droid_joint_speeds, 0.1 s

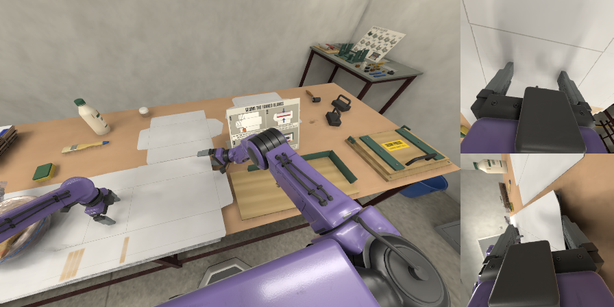R joints 94 -11 -10 63 -84 68 96, 654 -42 892, 44 80 -40, -2 -44 -90, 94. L joints 95 61 54 86 -66 -69 -50, 507 401 864, 0 0 -100, -100 4 0, 93. Torso joints 834. Base. Head -17 50. Camera 123 -23 1546, 62 -19 -76, -29 -96 0

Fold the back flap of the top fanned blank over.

[0.29, -0.03, 0.05, 0.24, -0.12, 0.20, 0.07, 0.00, -0.03, 0.02, 0.04, 0.00, -0.01, -0.01, 0.00, 0.00, 0.000, 0.000, 0.000, 0.00, 0.00, 0.00]
